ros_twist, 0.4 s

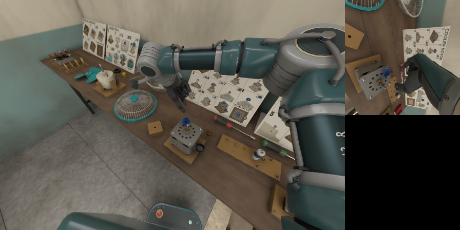R 481 42 207, -29 -56 -78, 94 0 -35, 31, tips 15 15 125, 15 78 125, 6 44 74, -10 40 66, -21 39 60. Base. Camera 130 14 559, 63 13 -76, 20 -98 0

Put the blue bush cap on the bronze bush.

twist: {linear: {x: -0.008, y: 0.011, z: -0.043}, angular: {x: -0.84, y: -0.48, z: -0.74}}
gripper: {position: 0.031}
thumb: {thumb_x: 0.000, thumb_y: 0.000, thumb_z: 0.000}
index: {index_x: 0.000, index_y: 0.000, index_z: 0.000}
middle: {middle_x: 0.000, middle_y: 0.000, middle_z: 0.000}
ring: {ring_x: 0.000, ring_y: 0.000, ring_z: 0.000}
little: {little_x: 0.000, little_y: 0.000, little_z: 0.000}
cmd_vel: {linear: {x: 0.000, y: 0.000}, angular: {z: 0.000}}
